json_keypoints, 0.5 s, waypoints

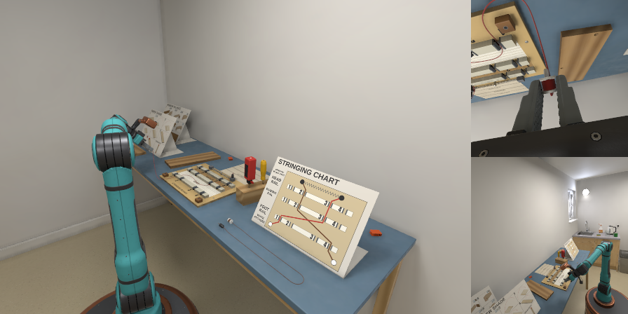R 500 433 173, 67 -18 -72, 26 97 -1, 17. Base. Camera -344 -758 662, 76 54 -36, 58 -81 2
{"arm": {"points": [419.0, 454.9, 259.3, 495.2, 415.2, 173.5, 504.6, 450.8, 173.3]}, "base": [0.0, 0.0, 0.000]}

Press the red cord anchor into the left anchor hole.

{"arm": {"points": [431.1, 401.1, 146.2, 531.4, 364.7, 90.3, 536.5, 384.1, 90.4]}, "base": [0.1, 0.1, 0.000]}
